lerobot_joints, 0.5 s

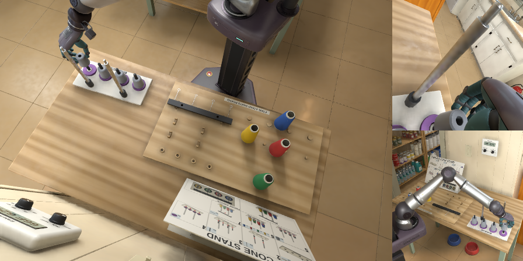R joints 11 61 -46 75 83 40 -67, 616 -361 109, -1 -1 -100, 94 -35 -1, 31, tips 15 22 124, 21 68 125, 4 68 126, -12 61 122, -28 63 109. Torso joints 754. Base. Camera 764 361 871, -27 -20 -94, -65 76 2
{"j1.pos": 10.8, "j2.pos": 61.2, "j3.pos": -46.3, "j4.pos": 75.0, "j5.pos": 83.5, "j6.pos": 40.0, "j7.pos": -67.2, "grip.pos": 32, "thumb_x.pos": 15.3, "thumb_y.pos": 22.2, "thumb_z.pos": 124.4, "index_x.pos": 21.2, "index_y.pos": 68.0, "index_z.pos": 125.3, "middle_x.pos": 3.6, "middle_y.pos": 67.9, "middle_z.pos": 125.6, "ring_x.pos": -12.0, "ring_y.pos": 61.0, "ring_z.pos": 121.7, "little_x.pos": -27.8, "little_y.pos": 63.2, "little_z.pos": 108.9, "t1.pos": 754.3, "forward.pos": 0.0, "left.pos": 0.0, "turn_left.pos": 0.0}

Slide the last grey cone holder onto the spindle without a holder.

{"j1.pos": 12.2, "j2.pos": 63.2, "j3.pos": -43.3, "j4.pos": 75.2, "j5.pos": 86.9, "j6.pos": 37.2, "j7.pos": -71.3, "grip.pos": 17, "thumb_x.pos": 16.3, "thumb_y.pos": 37.1, "thumb_z.pos": 121.3, "index_x.pos": 20.3, "index_y.pos": 60.1, "index_z.pos": 123.4, "middle_x.pos": 3.7, "middle_y.pos": 60.0, "middle_z.pos": 122.7, "ring_x.pos": -12.0, "ring_y.pos": 60.9, "ring_z.pos": 121.7, "little_x.pos": -27.7, "little_y.pos": 62.9, "little_z.pos": 108.9, "t1.pos": 754.3, "forward.pos": -0.1, "left.pos": 0.1, "turn_left.pos": 0.0}
